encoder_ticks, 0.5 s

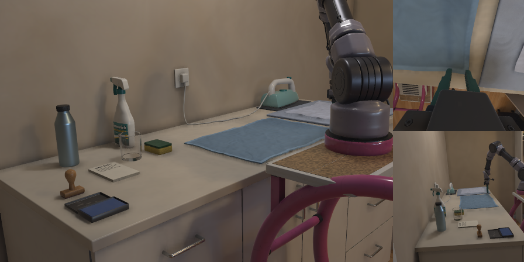R joints 39 43 -21 106 15 41 -88, 538 -559 42, 0 0 -100, 2 -100 0, 28. Camera -317 1015 456, 71 -66 -25, -68 -73 -4
2497,2542,1805,3253,2213,2514,1046,28

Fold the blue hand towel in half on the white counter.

2508,2567,1820,3251,2231,2486,1046,28
